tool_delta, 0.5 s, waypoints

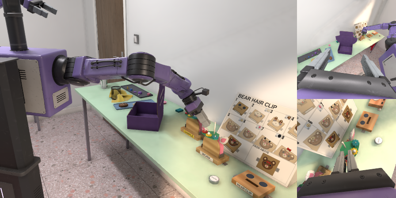R 268 482 1009, 57 79 -23, -39 1 -92, 11. L -532 9 1388, 88 47 -4, -12 15 -98, 94. Base. Camera 647, 0 34 94, 100 0 0

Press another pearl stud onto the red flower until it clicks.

R492501510500500500489 L500500500 B500500500
